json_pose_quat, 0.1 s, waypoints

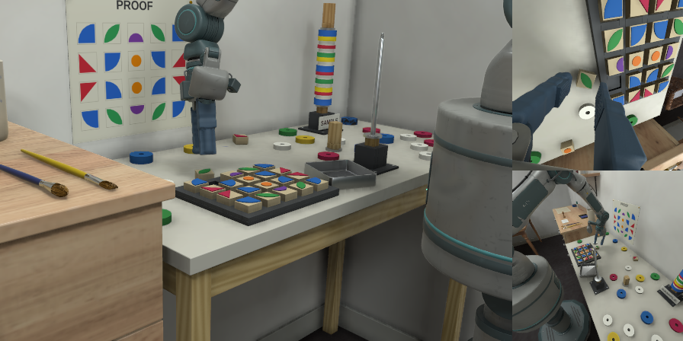R 579 170 70, -24 17 -96, -78 55 29, 43. Base. Camera -150 1013 348, 56 -78 -28, -80 -59 4
{"arm": {"position": [0.579, 0.170, 0.070], "rotation": [0.070, 0.456, -0.877, -0.132], "gripper": 0.043}, "base": [0.000, 0.000, 0.000]}

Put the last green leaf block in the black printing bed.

{"arm": {"position": [0.580, 0.172, 0.058], "rotation": [0.067, 0.446, -0.883, -0.131]}, "base": [0.000, -0.001, 0.000]}
